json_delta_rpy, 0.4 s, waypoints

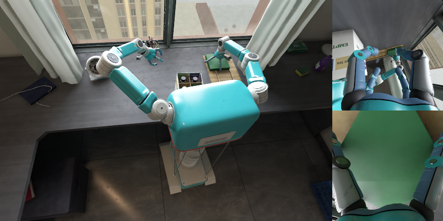R 605 -358 775, -1 -1 -100, 11 99 -1, 126, tips 0 -103 102, 103 0 102, 0 103 102, -103 0 102. L 512 170 1007, 13 -66 -74, 85 46 -25, 56, tips 0 35 123, 35 0 124, 0 -35 123, -35 0 123. Base. Camera -401 372 1930, 48 -15 -87, -23 -97 4

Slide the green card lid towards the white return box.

{"right": {"position": {"x": -0.2, "y": 1.2, "z": -3.3}, "rotation": {"roll": 0.0, "pitch": 0.0, "yaw": -0.5}, "thumb": {"thumb_x": 0.0, "thumb_y": -0.2, "thumb_z": 0.0}, "index": {"index_x": -0.4, "index_y": 0.0, "index_z": 0.5}, "middle": {"middle_x": 0.0, "middle_y": -0.3, "middle_z": 0.4}, "ring": {"ring_x": 0.0, "ring_y": 0.0, "ring_z": 0.2}}, "left": {"position": {"x": 0.0, "y": 0.2, "z": 0.0}, "thumb": {"thumb_x": 0.0, "thumb_y": 0.1, "thumb_z": 0.0}, "index": {"index_x": 0.1, "index_y": 0.0, "index_z": -0.1}, "middle": {"middle_x": 0.0, "middle_y": 0.1, "middle_z": 0.2}, "ring": {"ring_x": 0.0, "ring_y": 0.0, "ring_z": -0.1}}, "base": {"forward": 0.2, "left": 0.0, "turn_left": 0.0}}
